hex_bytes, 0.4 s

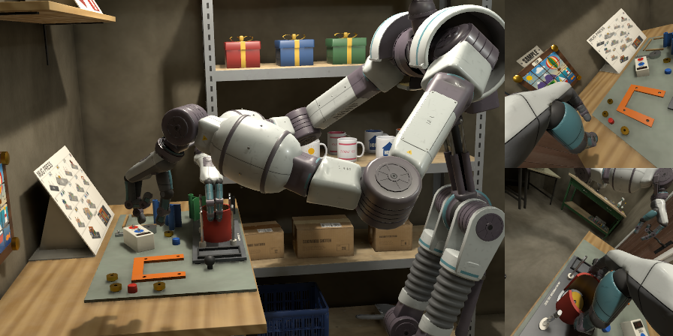R -130 509 1745, -1 100 0, 8 0 -100, 86, tips 22 4 154, 34 112 155, 9 109 155. L -249 404 1343, 0 100 0, 93 0 -36, 14, tips 21 -34 153, 23 -83 155, 9 -54 92. Base. Camera 623, -1 22 98, 100 3 0

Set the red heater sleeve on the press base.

7FE7FF7E08008008004328037457F380383E7F780188980C800800800800800800E13800800800800800800800800800800800800
